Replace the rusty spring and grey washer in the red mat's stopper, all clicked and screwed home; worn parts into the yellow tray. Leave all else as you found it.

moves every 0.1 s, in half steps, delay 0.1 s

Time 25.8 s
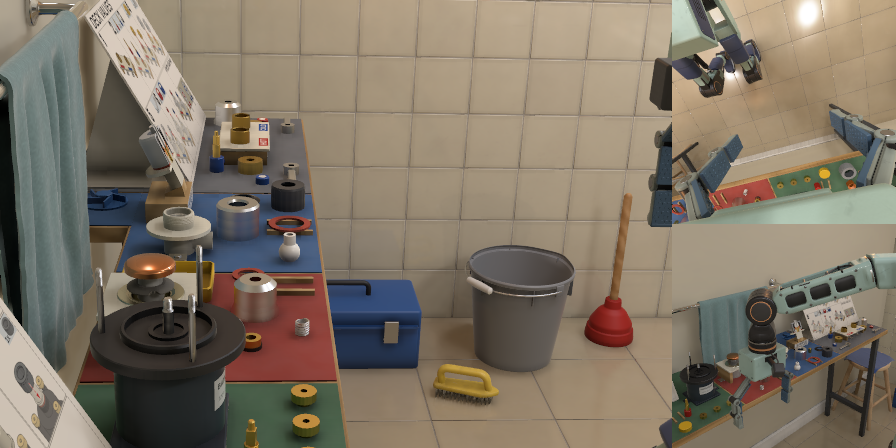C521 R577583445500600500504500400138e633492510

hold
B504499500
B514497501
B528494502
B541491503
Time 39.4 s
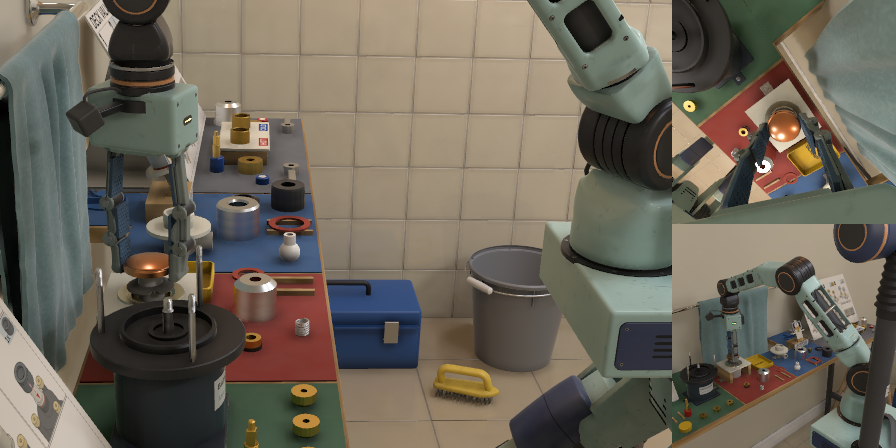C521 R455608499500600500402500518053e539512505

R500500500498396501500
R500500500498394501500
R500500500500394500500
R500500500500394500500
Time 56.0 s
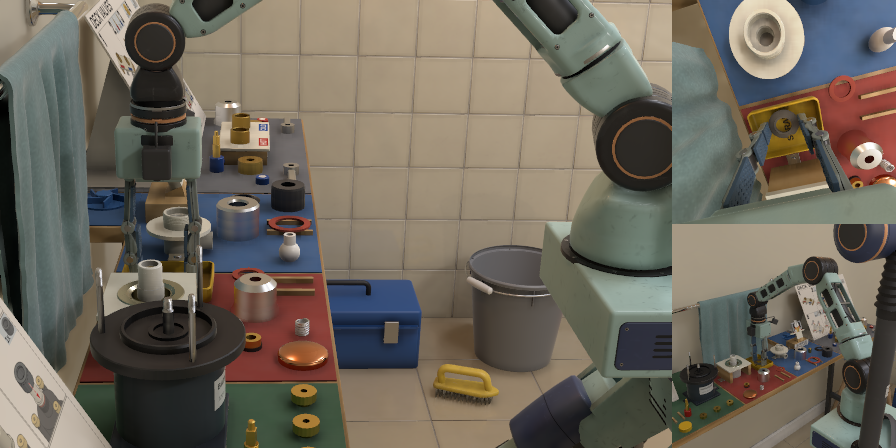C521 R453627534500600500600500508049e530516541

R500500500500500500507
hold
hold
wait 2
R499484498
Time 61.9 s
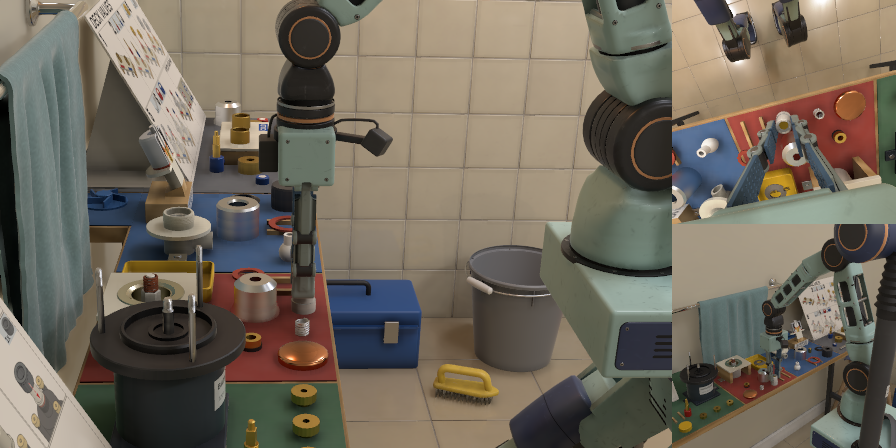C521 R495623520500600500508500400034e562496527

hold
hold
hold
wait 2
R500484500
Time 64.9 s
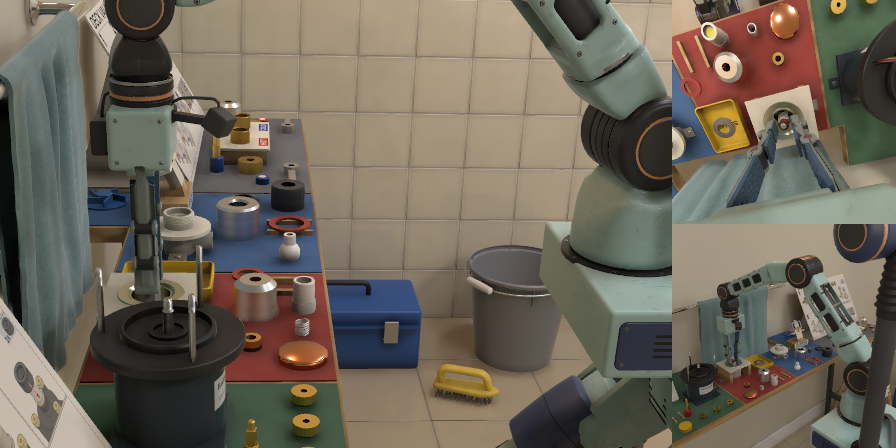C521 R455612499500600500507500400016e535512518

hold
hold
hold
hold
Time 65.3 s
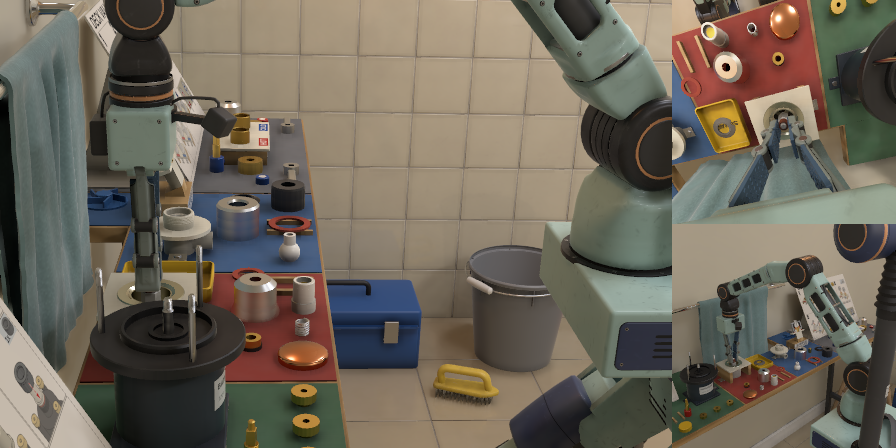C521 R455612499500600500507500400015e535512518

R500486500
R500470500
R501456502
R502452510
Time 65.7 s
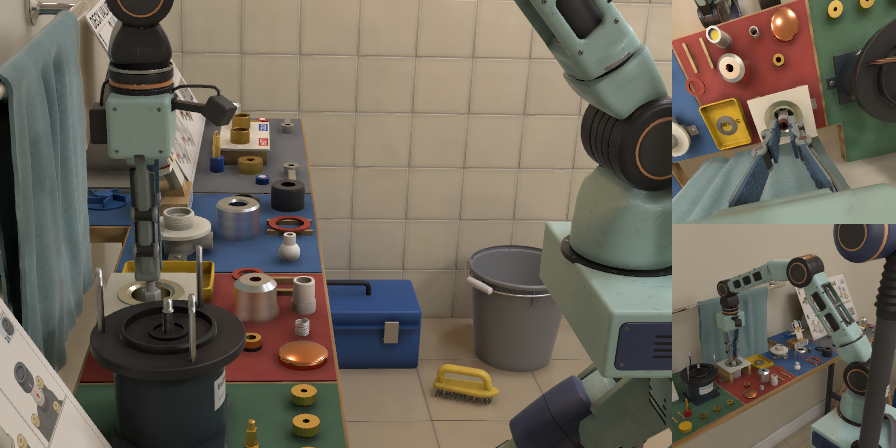C521 R455606499500600500507500400015e537511518

R508456540
R516466569
R521480591
R523496601
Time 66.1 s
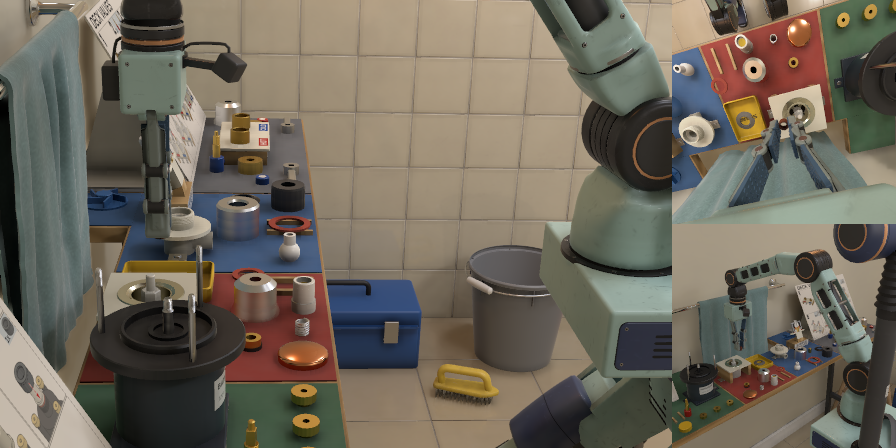C521 R458599512500600500508500400015e542506524

R521520597
R520544589
R515570561
R508588534
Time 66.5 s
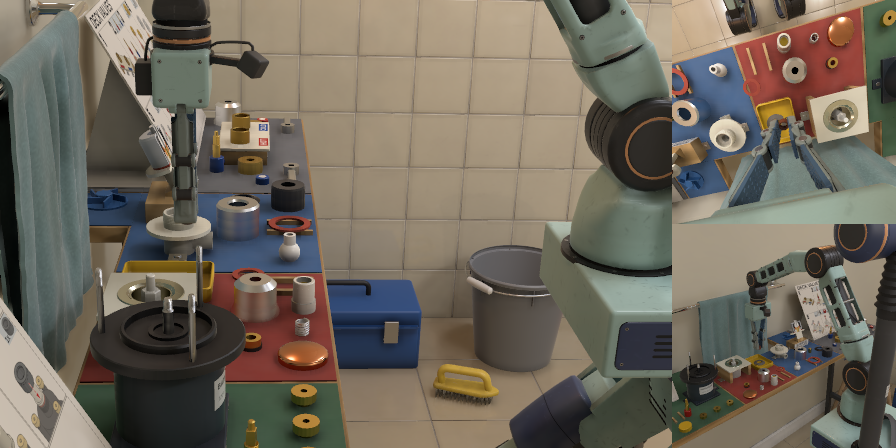C521 R462608531500600499508499400015e543505530

R503582512
R502570504
R500552500
R500536500
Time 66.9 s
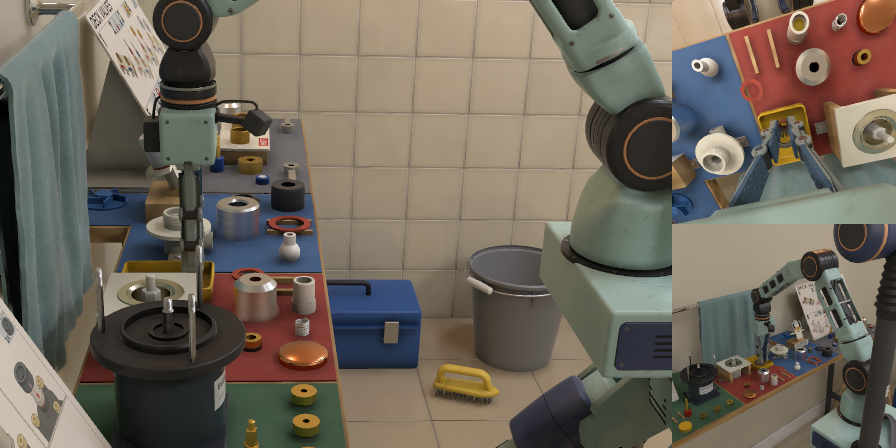C521 R462624532500600500507500400015e538509530

R500518500
R500506500
hold
hold
R500500500500502500511
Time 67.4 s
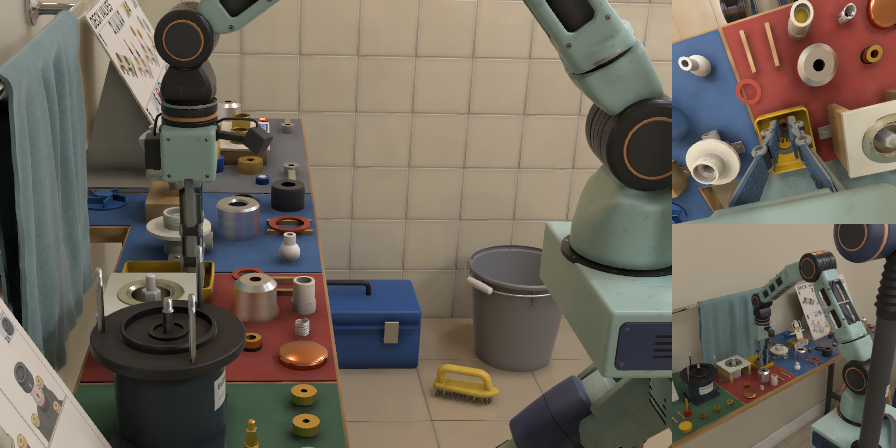C521 R462626532500600500508500400015e537509530

hold
R500500500500500500500
hold
hold
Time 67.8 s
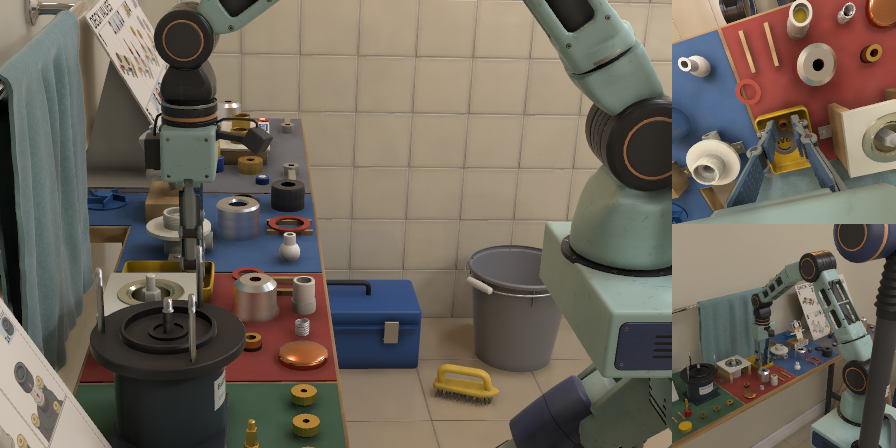C521 R462626532500600500507500400027e537509530

hold
R500484500
R500464500
R500446500500494500500
R501436497500486500500
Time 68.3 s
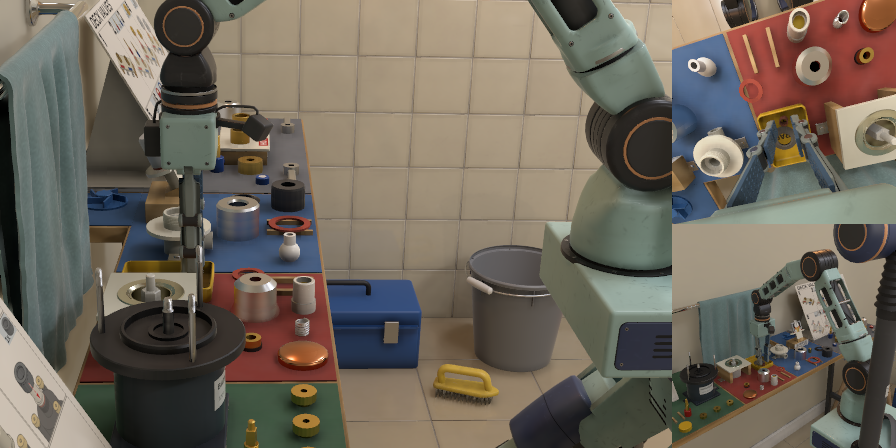C521 R462617532500600500510500401026e540507530

R508422492500466500500
R520414485500446500510
R541428468500436500500
R560450451499434498500
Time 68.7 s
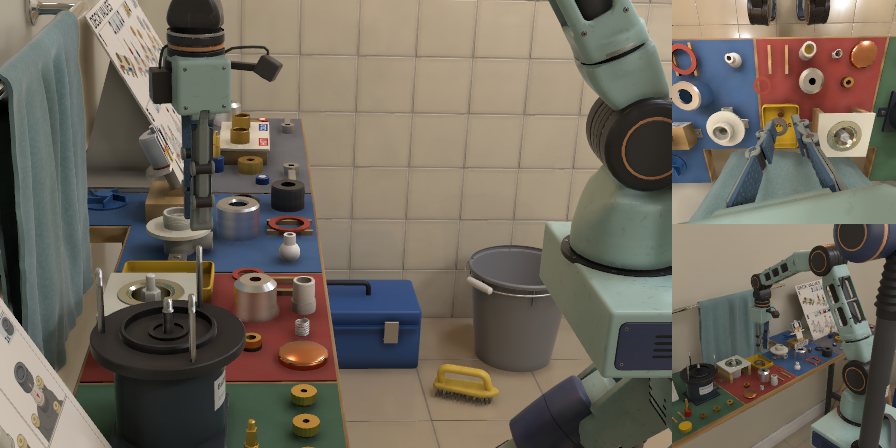C521 R467602528499600500543500410037e550501531

R572474440501434497500
R577492435499434498500
R579504435499434498500
R579512439499436498500
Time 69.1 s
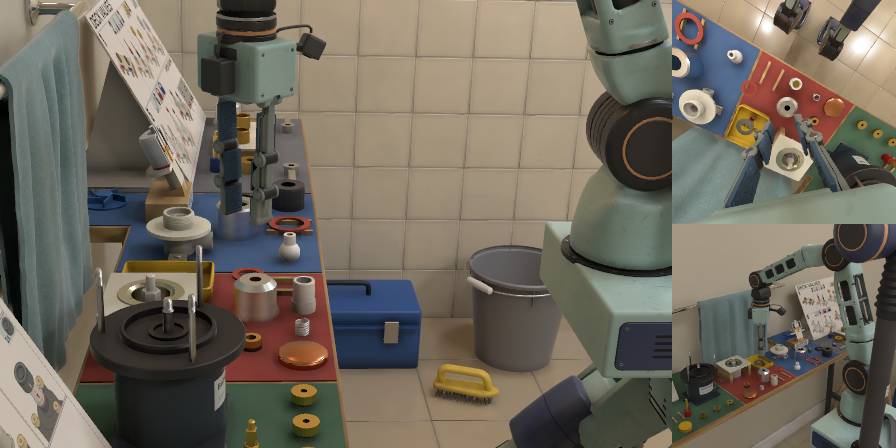C521 R483599515500600500582500442036e563495529

R568536446500436500500
R555562455500438500500
R530576474499462498500
R513574490499486498500
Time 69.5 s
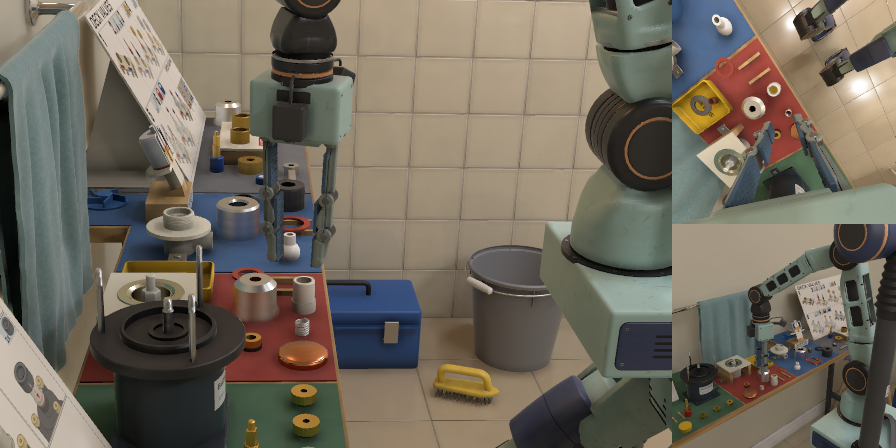C521 R495613505500600500598500480036e566494528

R504560498
R502540499
R500518500
hold
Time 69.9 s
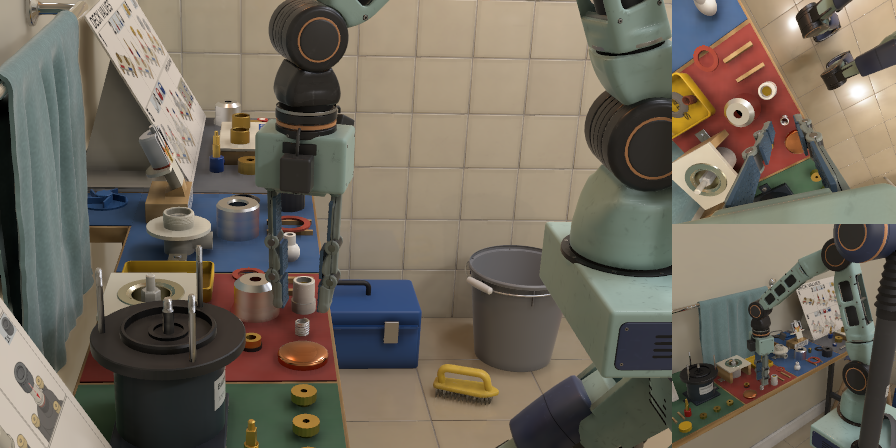C521 R495620505500600500598500481036e561496528

hold
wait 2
R499510498
R500522496
R500530496
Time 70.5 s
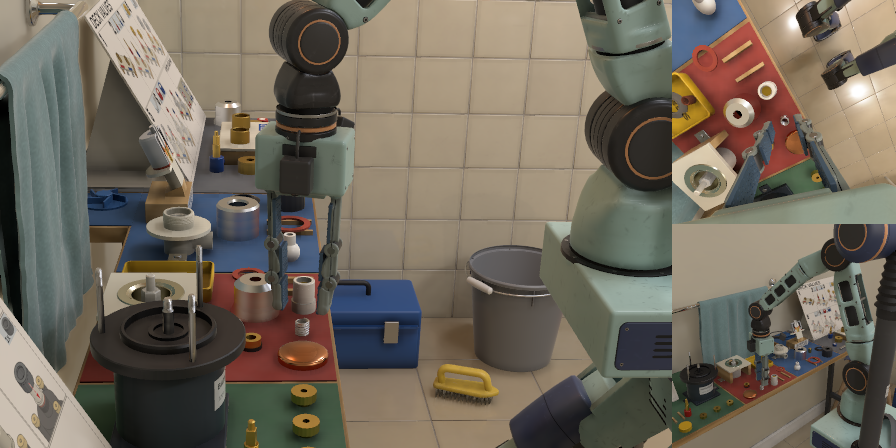C521 R495622505500600500598500481036e560497527

R499530498
R498526501
R501520502
R500510500
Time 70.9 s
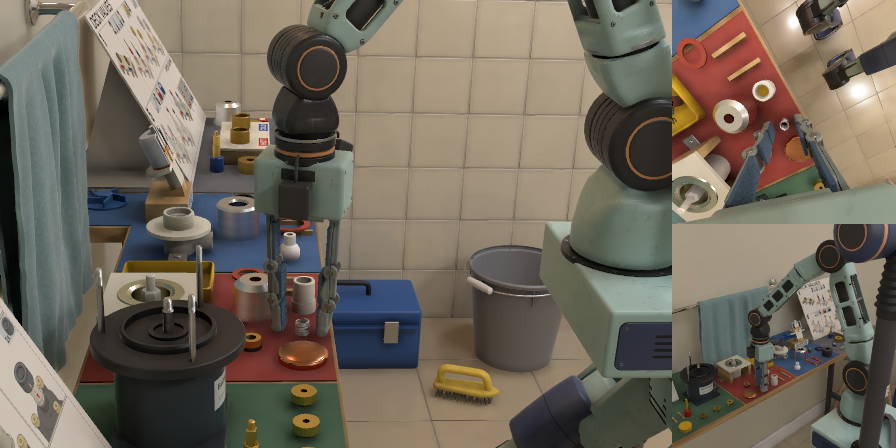C521 R495628504500600500598500481037e556498527

hold
hold
R500506500500500500490
R500506500500500500490
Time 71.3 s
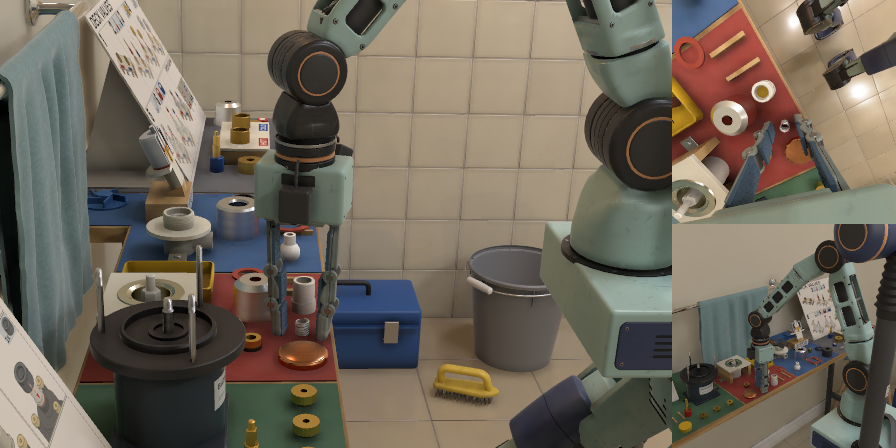C521 R495628504500600500598500481036e556498527

R500506500500500500490
R500504500500500500470
hold
hold
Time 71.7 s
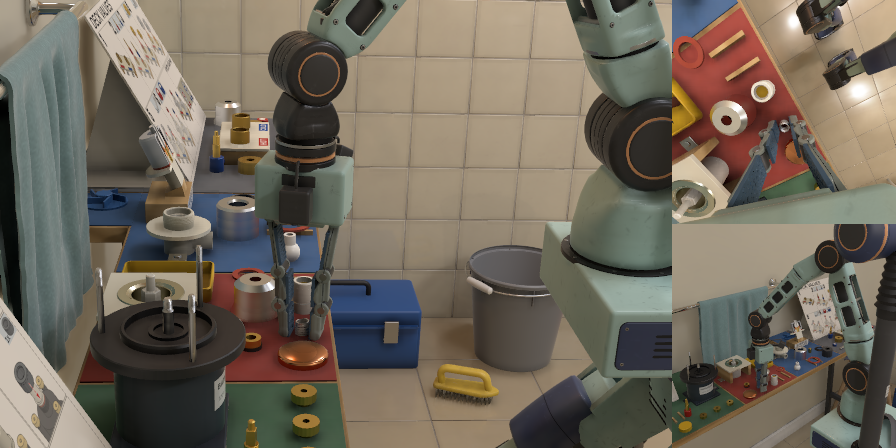C521 R495628504500600500598500481016e556498527

hold
hold
hold
hold
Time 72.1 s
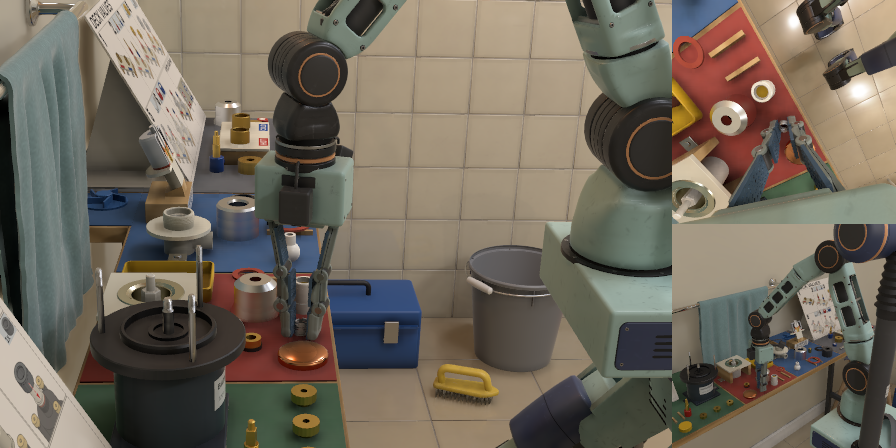C521 R495628504500600500598500481015e556498527

R500486500
R500464500
R500438500500506500500
R498422501499514498500
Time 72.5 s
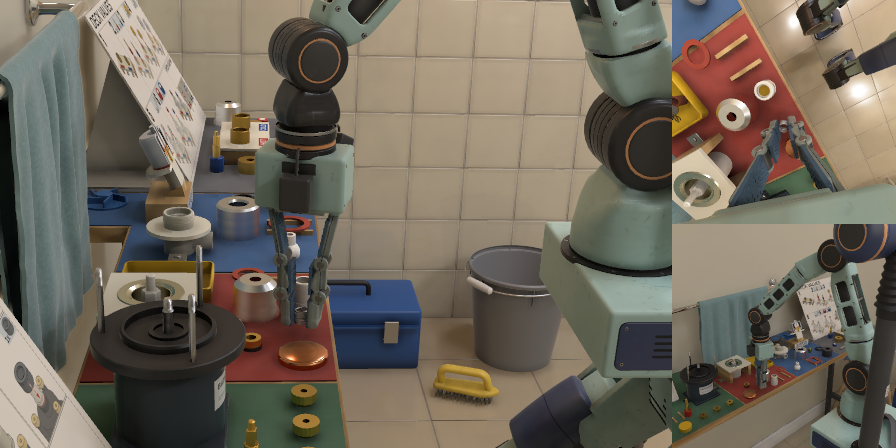C521 R495621504499600500598501479015e561496527

R488408498499522498500
R474406496500528500500
R445424493502532499500
R417450489501532497500
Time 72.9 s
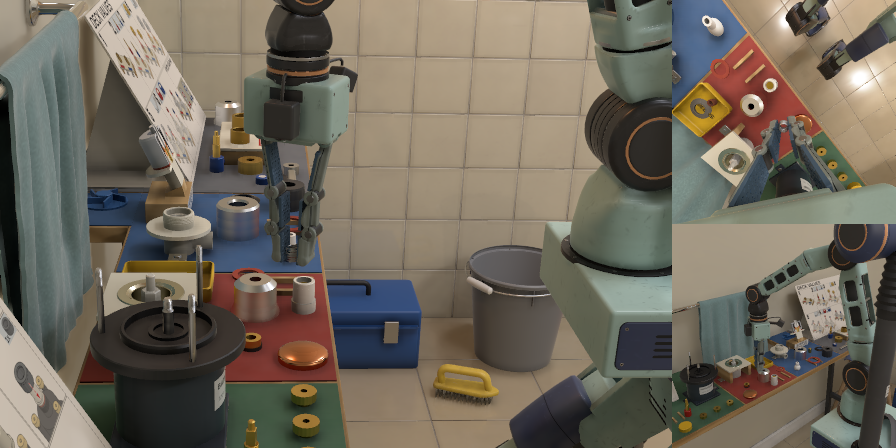C521 R487600503500600500591500458015e565495527

R399478486499532498500
R392494486500532500500
R392504486501530502500
R399510486499526503500
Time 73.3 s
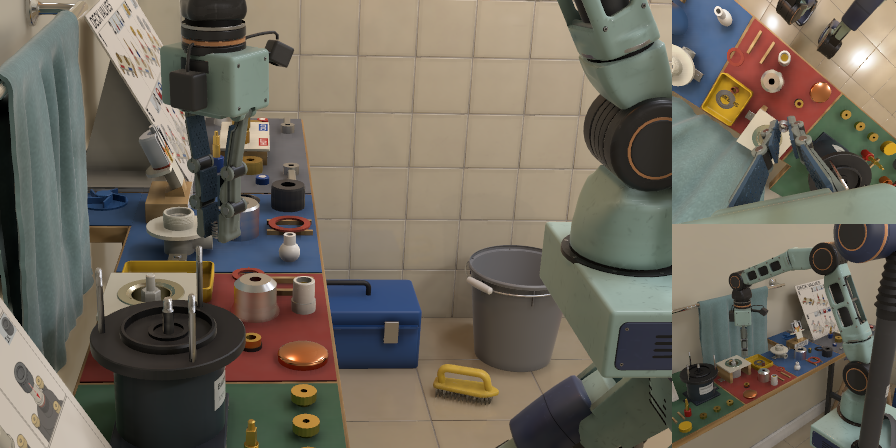C521 R467599501501600500580499440015e547503525

R422516489499516503500
R447524492
R472530494
R488532498
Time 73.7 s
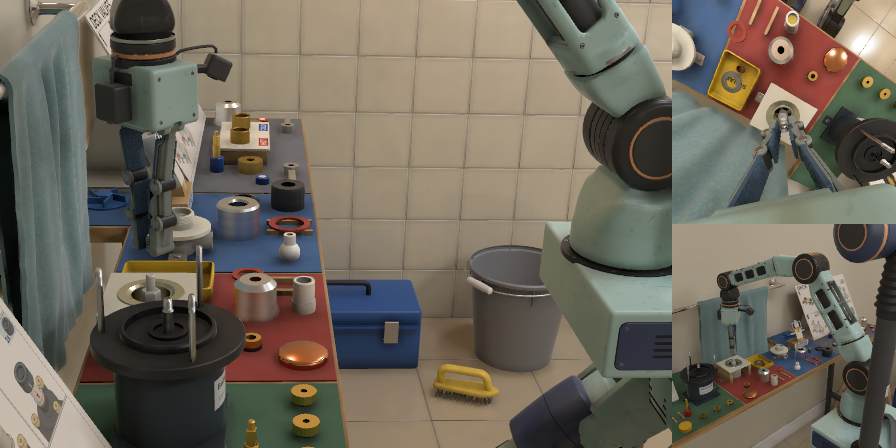C521 R455604499501600500576499435015e536511522

R500520500
hold
hold
hold
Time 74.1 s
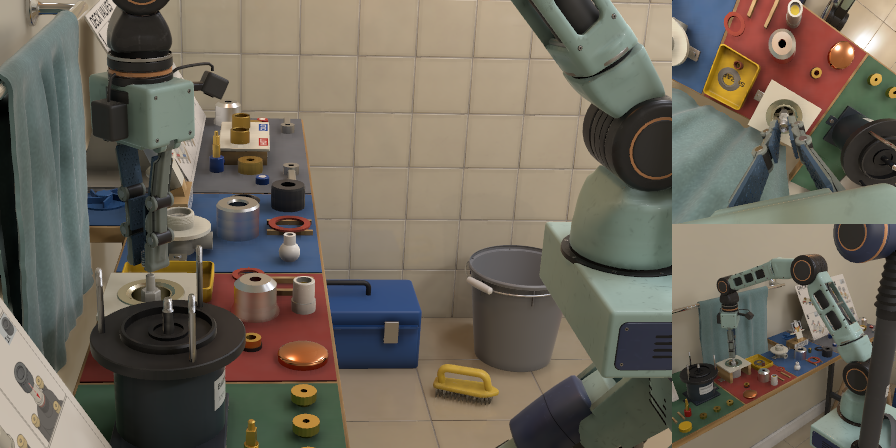C521 R454606499500600500576500435015e535511522

hold
R500508500
R500516500
R500520500
R502516499
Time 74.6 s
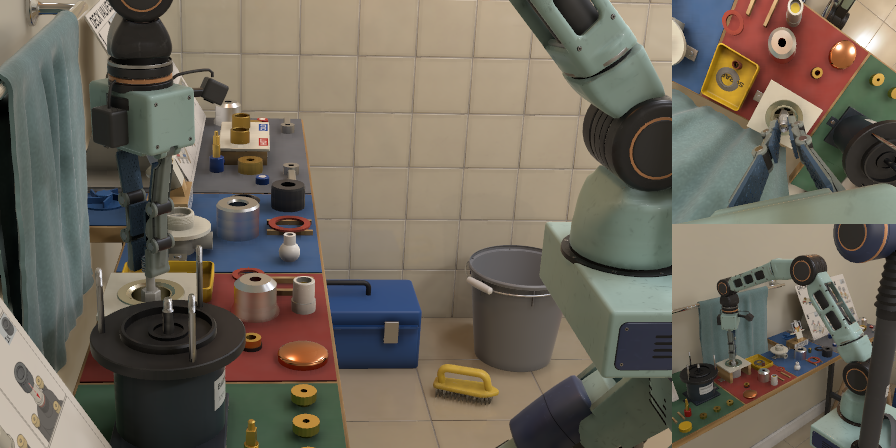C521 R455609499500600500576500435015e535512522

R502510499
R500504500
hold
hold
R500506500
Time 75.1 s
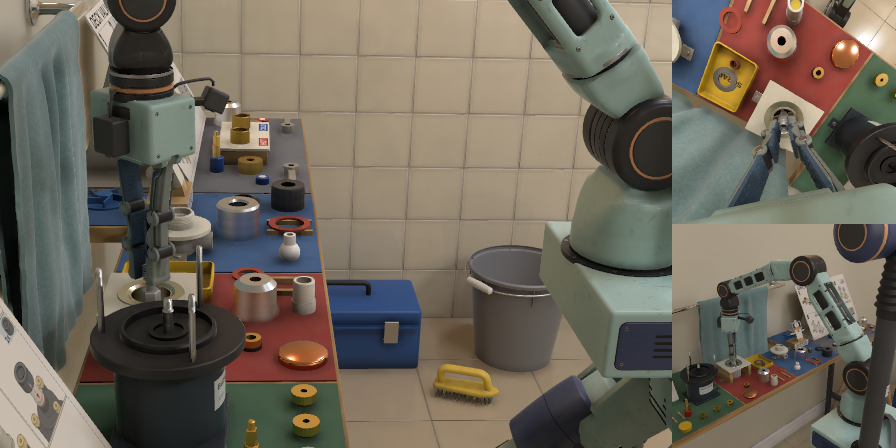C521 R455610499500600500576500435015e534512522

R500512500
R500512500
R500510500
R500506500
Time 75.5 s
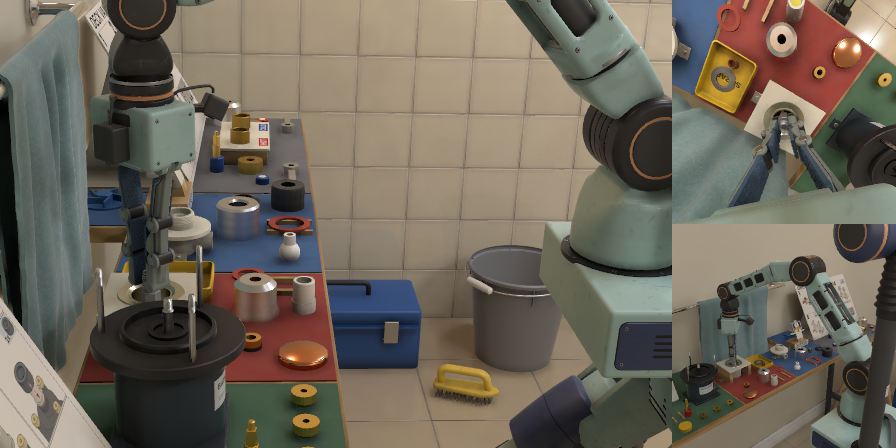C521 R455613499500600500576500435015e534512522

R501504502
hold
R500500500
R500500500500502500515
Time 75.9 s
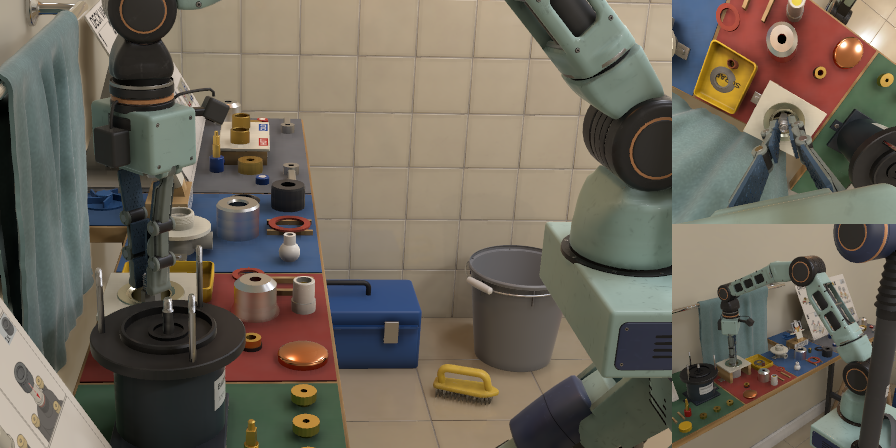C521 R455613499500600500576500435015e534512522

hold
hold
hold
hold
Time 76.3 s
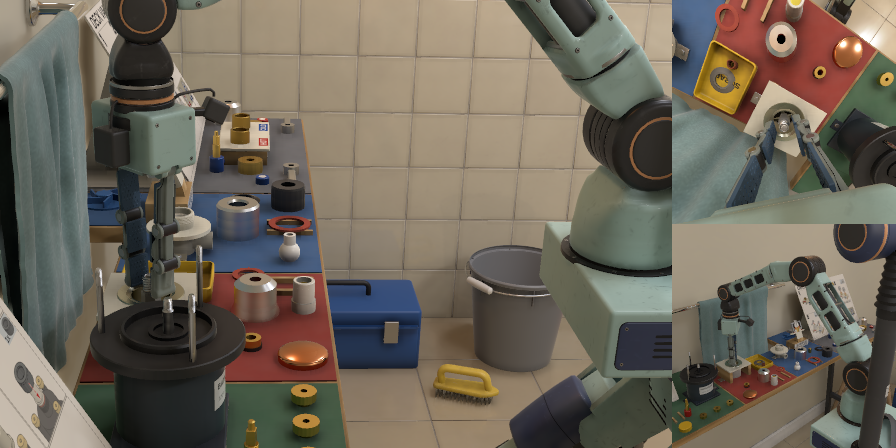C521 R455613499500600500575500434030e534512522

hold
R500482500
R500464500
R505450502500504500500
R514446507500512500515
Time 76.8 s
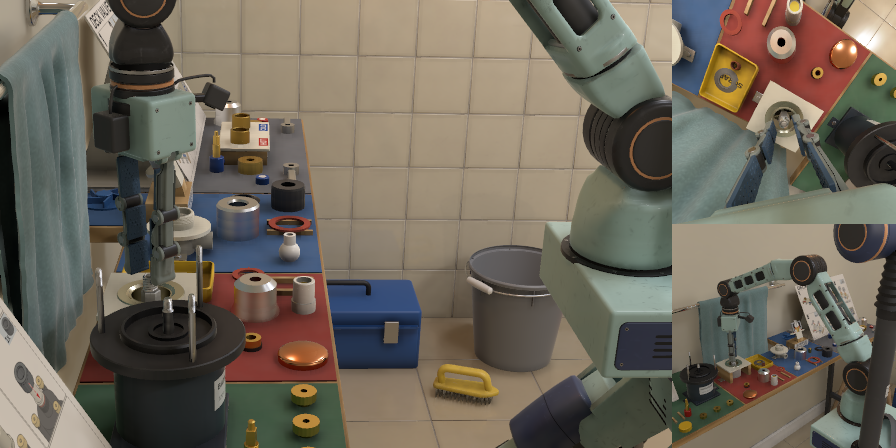C521 R455606499500600500574500433030e536511523

R542452522500526500500
R567466537500538500500
R582482546500544500500
R588494546502546499500
